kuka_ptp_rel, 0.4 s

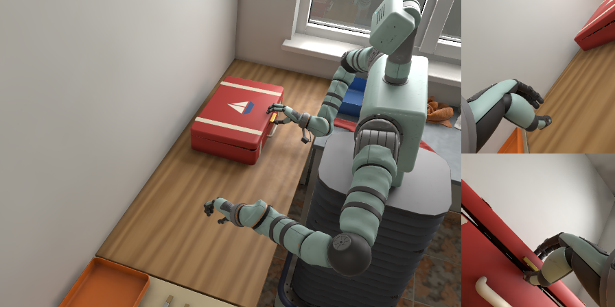R joints 32 60 -90 111 -38 -106 161, 418 -253 100, 87 -1 -49, 49 0 87, 35, tips 13 16 104, 18 63 105, 3 63 105. L joints -2 82 -23 121 10 -21 74, 431 348 143, 36 -11 -92, -88 28 -38, 25, tips 12 -20 104, 18 -59 105, 3 -58 105. Torso joints 250. Base. Camera 146 1166 1171, 22 -71 -67, -94 -33 4

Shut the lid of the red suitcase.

R: PTP_REL {A1 -0.23, A2 -0.42, A3 0.01, A4 -0.67, A5 -0.22, A6 0.03, A7 0.25}
R: GRIP(34.4)
R: SET_index({index_x 0.0, index_y 0.1, index_z 1.0})
L: PTP_REL {A1 0.08, A2 0.01, A3 -0.07, A4 -0.03, A5 0.04, A6 0.00, A7 -0.01}
